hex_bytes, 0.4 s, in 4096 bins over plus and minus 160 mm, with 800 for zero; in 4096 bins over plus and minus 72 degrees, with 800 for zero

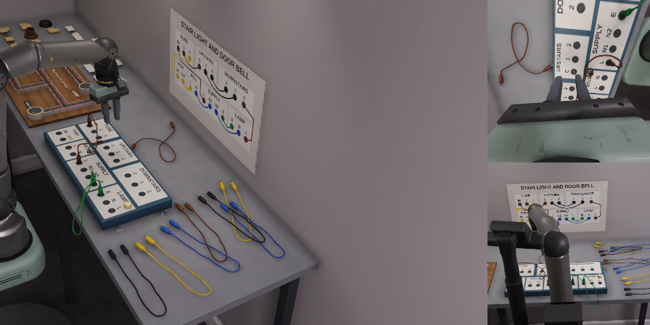R -327 1013 1567, 6 100 -6, -73 0 -68, 26. Base. Camera 1168, 5 59 80, 100 -9 0

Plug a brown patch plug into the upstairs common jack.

7A861C8007F16F34C8C46800800800
